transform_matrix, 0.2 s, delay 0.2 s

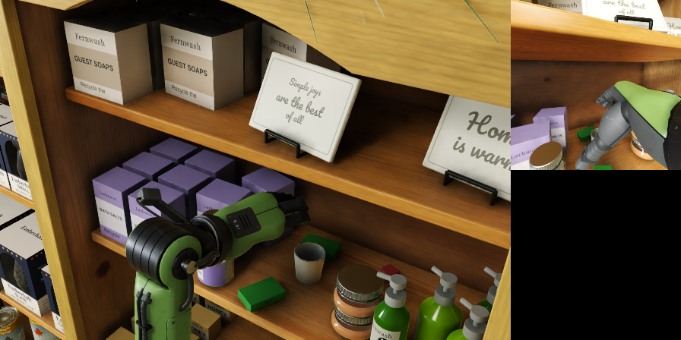R 676 -236 137, 69 25 -68, 64 -64 42, 96, tips 15 -12 123, 21 106 124, 4 106 125, -13 107 122. Camera 97 -580 617, 74 45 -50, 52 -85 0
matrix: 0.331 0.644 0.689 0.676 0.729 -0.639 0.246 -0.236 0.599 0.421 -0.681 0.137; gripper: 0.096; thumb: 0.015 -0.012 0.123; index: 0.021 0.106 0.124; middle: 0.004 0.106 0.125; ring: -0.013 0.107 0.122

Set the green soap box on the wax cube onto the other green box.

matrix: 0.343 0.642 0.686 0.685 0.720 -0.648 0.247 -0.241 0.603 0.409 -0.684 0.134
